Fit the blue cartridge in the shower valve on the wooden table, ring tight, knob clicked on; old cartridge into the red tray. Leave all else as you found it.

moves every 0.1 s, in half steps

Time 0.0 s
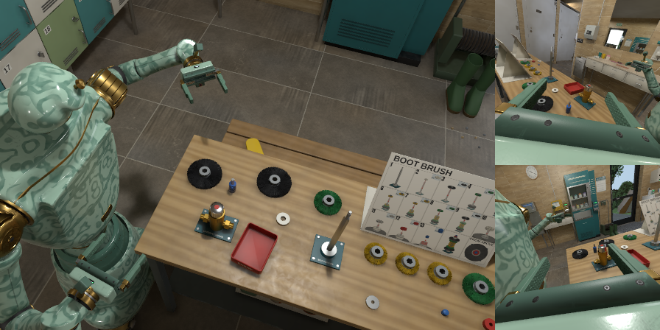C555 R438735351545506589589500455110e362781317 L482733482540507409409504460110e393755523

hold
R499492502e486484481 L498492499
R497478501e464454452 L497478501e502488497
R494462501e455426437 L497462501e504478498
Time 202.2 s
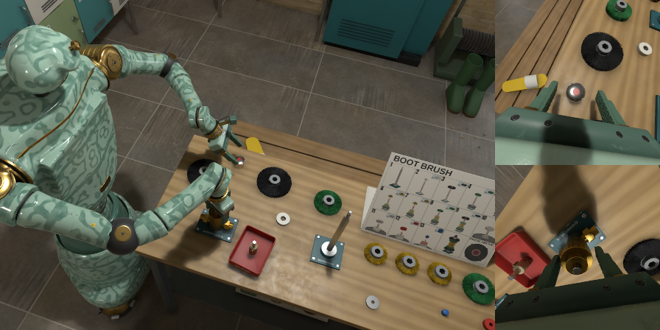C555 R493785399500600500431500572064e436727354 L509789465564576489483500401072e440747535

R500500500499394497500
R500498500499394497500
R498498499499392497500
R500500500499394497500
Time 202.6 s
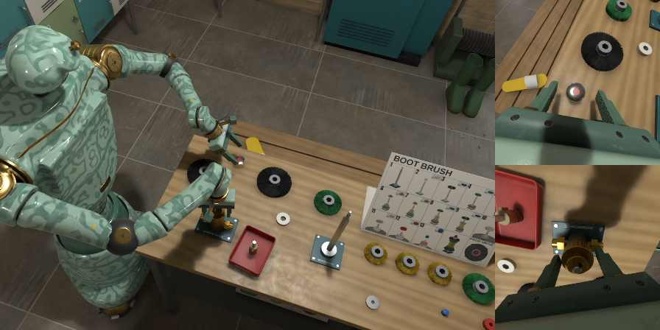C555 R493785399500600500400500491064e435730355 L509789466564576489483500401072e440747535

R500500500499394497500
R500498500498394499500
R498498499498392499500
R498500499499392497500
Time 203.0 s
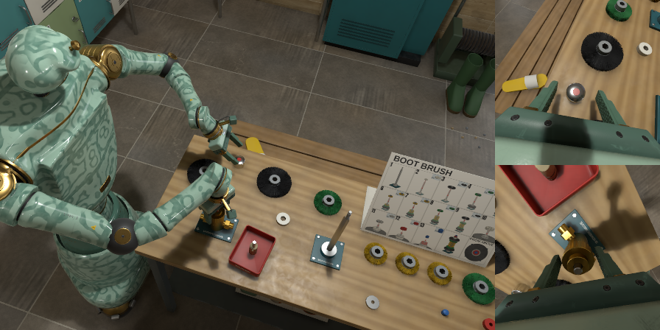C555 R493785399499600500437500422064e435731356 L509789466564576489483500401072e440747535

R500500500499392497500
R500498500499392497500
R499498502499394497500
R500500500499394497500
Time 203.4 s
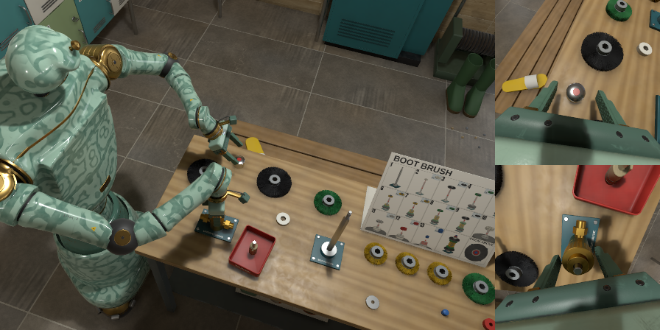C555 R493785399500600500512500401064e434733356 L509789466564576489483500401072e440747535

R500500500499394497500
R500498500499392497500
R498498499499400497500
R498500499498438499500
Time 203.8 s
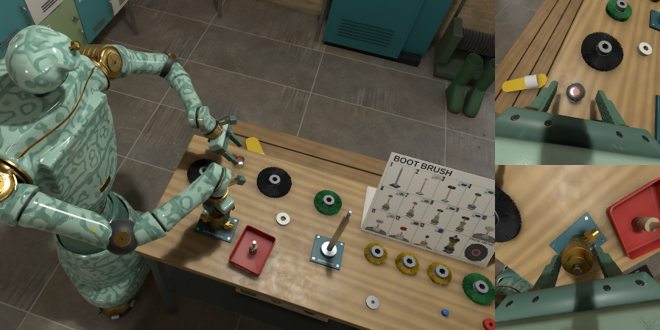C555 R493785399500600500576500435064e434734357 L509789466564576489483500401072e440747535

hold
hold
R500498500500500500500
R500498500500500500460
R499498502500500500460
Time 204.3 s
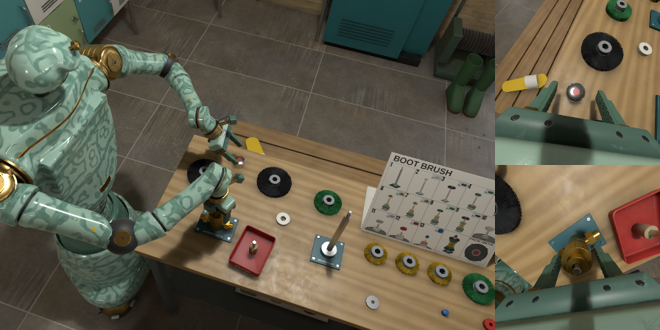C555 R493785399500600500579500438064e434734357 L509789466564576489483500401072e440747535

R497498501500500500460
R499498497500500500490
R499498497500524500490
R498500499502566501490
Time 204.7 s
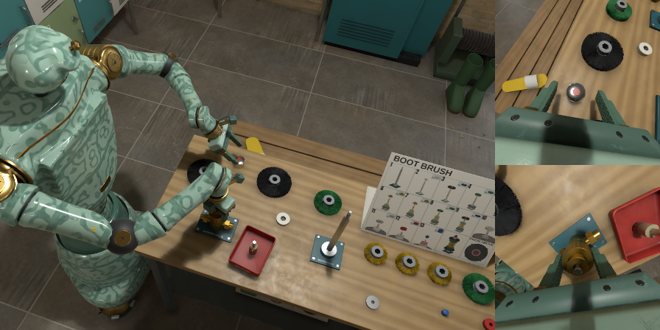C555 R493785399500600500574500433052e434734357 L509789466564576489483500401072e440747535

R498500499502596501500
R498500499502608501500e504488493
R498500499503608502500
R497500501503606502500
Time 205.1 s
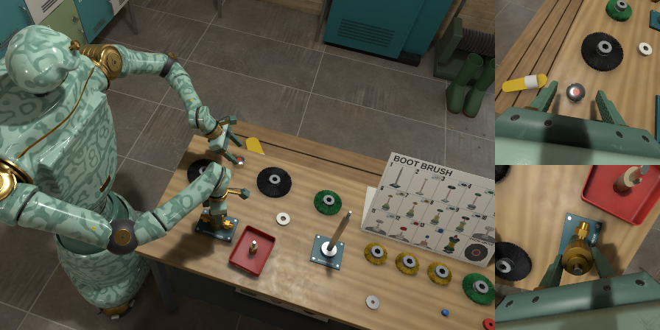C555 R493785399501600499508499400052e434732356 L509789466564576489483500401072e440747535

R497500501505606503500
R498500503505608503500
R498500503505606503500
R498500503504606501500
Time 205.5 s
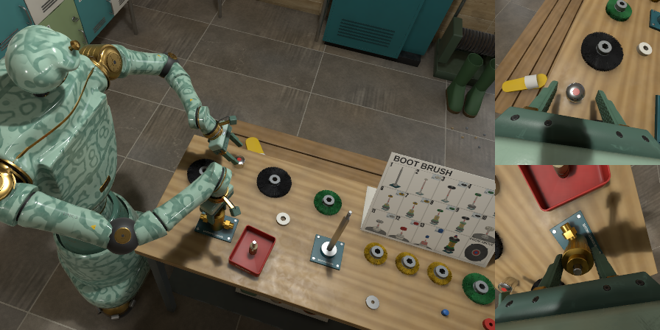C555 R493785398500600499435499424052e435731356 L509789465564576489483500401072e440747535

R498500503504608501500
R498500503504606501500
R499500504503606499500
R499500504502608501500
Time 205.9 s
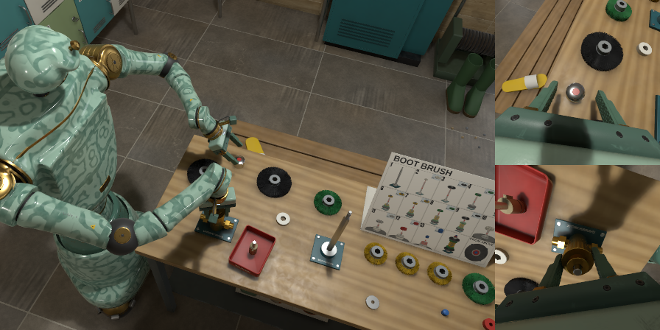C555 R493785398500600499400500494052e435729355 L509789465564576489483500401072e440747535

R499500504502606501500
R499500504502606501500
R499500504503606502500
R501500506503608502500
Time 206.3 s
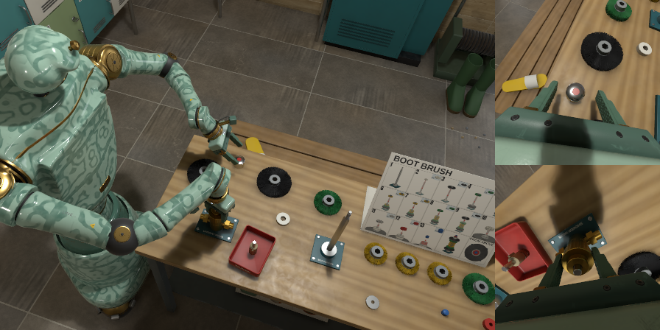C555 R492785398500600499420501559052e436727354 L509789465564576489483500401072e440747535

R501500506503608502500
R501500506503608502500
R501502506503606502500
R498500503503608502500
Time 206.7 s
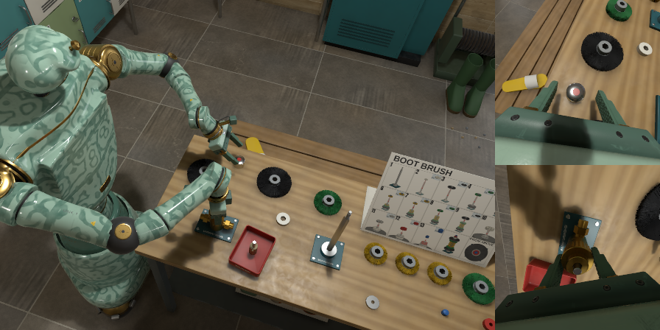C555 R493785399500600498495502600051e437725354 L509789465564576489483500401072e440747535

R498500503503586502500
R498500503504546501500
hold
R499500504503506499500
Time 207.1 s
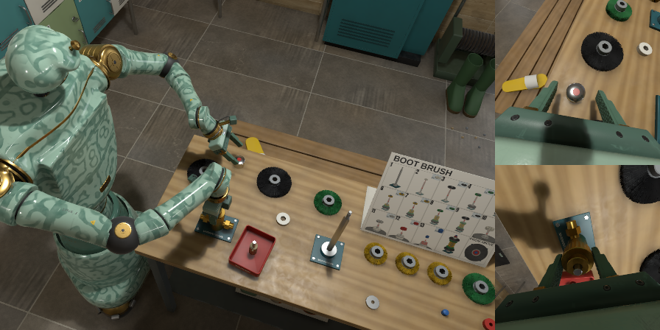C555 R493785399500600499532501595052e437724353 L509789465564576489483500401072e440747535

hold
hold
R501500503503502499518
hold
R499500502
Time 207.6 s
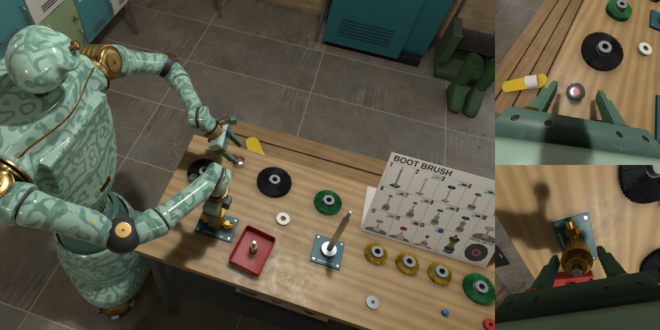C555 R493785399500600499533500594070e437724354 L509789466564576489483500401072e440747535

hold
R498476499 L501510498
R498434499 L506532499
R491418484498492496500 L508546498
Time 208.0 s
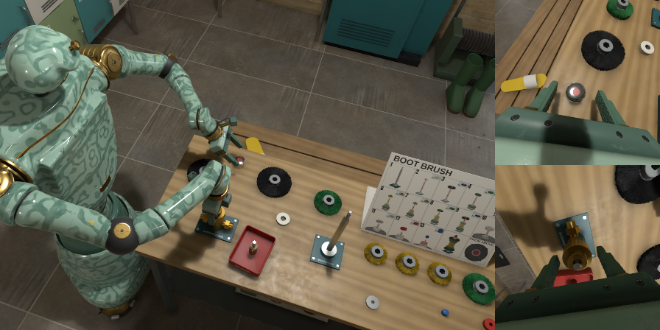C555 R493779399501600500533500594070e437721352 L510792465564576489483500401072e439748535

R474430459494476491500 L508548498
R459456435491462484500 L506540499e492520487
R450478419487454480500 L501528498
R446488411484450480500 L498514499500500500460
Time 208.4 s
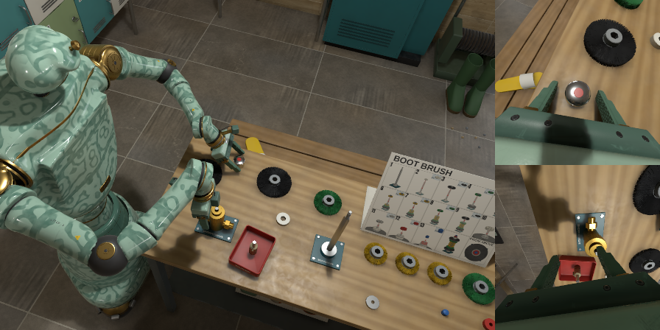C555 R485769387512599496510503599070e432717334 L511801465564576489483500401072e438752532

R446490411481448482500 L500504500500500500460
R445492413479448481500 L500500500500500500460
R445494413478450483500 L500500500500500500490
R446492411475452483500 L498500499500500500490
